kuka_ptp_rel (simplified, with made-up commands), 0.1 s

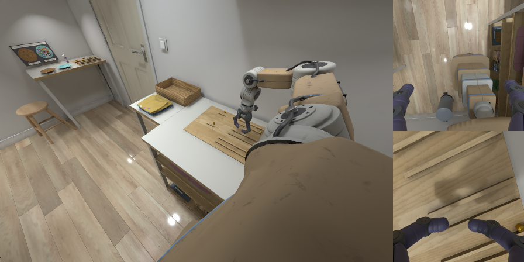R joints 48 90 -65 79 -74 2 -76, 225 -643 47, -3 -1 -100, -91 41 3, 24, tips 0 -21 130, 0 20 130. L joints 156 0 -136 81 -59 70 -106, 384 142 410, 0 0 -100, 0 -100 0, 126, tips 0 75 146, 0 -74 147. Torso joints 511. Base. Head -50 45. Camera 71 -66 583, 45 -54 -71, -77 -64 0

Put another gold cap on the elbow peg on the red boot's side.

R: PTP_REL {A1 1.91, A2 -3.01, A3 1.11, A4 -3.72, A5 -2.24, A6 -1.48, A7 -3.10}
R: GRIP(24.2)
L: PTP_REL {A1 0.03, A2 0.02, A3 0.04, A4 0.05, A5 -0.02, A6 -0.02, A7 0.02}
